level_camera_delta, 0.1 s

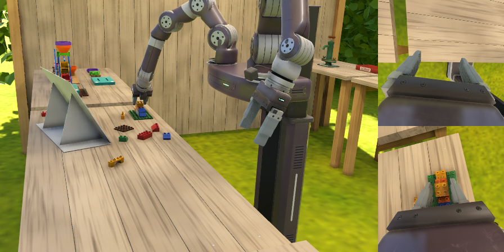R -240 475 1963, -21 74 63, 95 0 32, 44. L 169 299 949, -39 92 1, -22 -10 97, 94. Base. Camera 543, 1 29 96, 100 -3 0

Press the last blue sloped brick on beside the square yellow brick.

R500485501500502500500 L500500500
